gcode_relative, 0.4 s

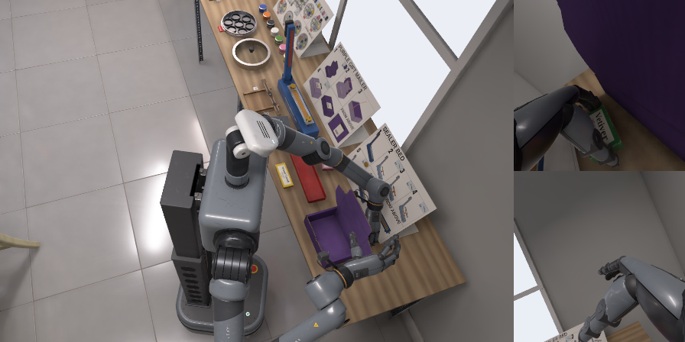R 453 -98 1369, 27 91 -31, 92 -15 36, 96, tips 17 -13 122, 29 106 123, 6 107 125, -18 107 121. L 568 156 823, -18 -9 -98, -23 97 -5, 90, tips 17 7 123, 28 -99 125, 6 -100 125, -17 -100 121. Base. Camera 110 -566 2458, -1 51 -86, 99 11 6

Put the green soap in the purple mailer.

T2 G91 G1 X-0.9 Y1.4 Z-2.4 A0.0 B0.0 C0.0 S66.0
T2 M100 (thumb) 0.1 -5.9 0.4
T2 M100 (index) -0.2 3.4 1.0
T2 M100 (middle) 0.0 1.1 0.0
T2 M100 (ring) 0.2 5.5 0.0
